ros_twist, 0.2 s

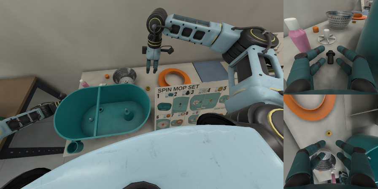R 465 -179 211, -7 4 -100, -93 36 8, 24, tips 19 -20 131, 19 20 131, -19 24 131, -19 -24 131. L 505 256 31, 35 -87 -35, -92 -38 1, 29, tips 19 23 131, 19 -22 131, -19 -22 131, -19 22 131. Base. Camera 116 -18 609, 45 -14 -88, -29 -96 0

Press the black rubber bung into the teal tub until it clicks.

right_twist: {linear: {x: 0.000, y: 0.000, z: 0.000}, angular: {x: 0.00, y: 0.00, z: 0.00}}
right_gripper: {position: 0.024}
right_thumb: {thumb_x: 0.000, thumb_y: 0.000, thumb_z: 0.000}
right_index: {index_x: 0.000, index_y: 0.000, index_z: 0.000}
right_middle: {middle_x: 0.000, middle_y: 0.000, middle_z: 0.000}
right_ring: {ring_x: 0.000, ring_y: 0.000, ring_z: 0.000}
left_twist: {linear: {x: -0.005, y: 0.001, z: -0.003}, angular: {x: 0.00, y: 0.00, z: 0.00}}
left_gripper: {position: 0.029}
left_thumb: {thumb_x: 0.000, thumb_y: 0.000, thumb_z: 0.000}
left_index: {index_x: 0.000, index_y: 0.000, index_z: 0.000}
left_middle: {middle_x: 0.000, middle_y: 0.000, middle_z: 0.000}
left_ring: {ring_x: 0.000, ring_y: 0.000, ring_z: 0.000}
cmd_vel: {linear: {x: 0.000, y: 0.000}, angular: {z: 0.00}}
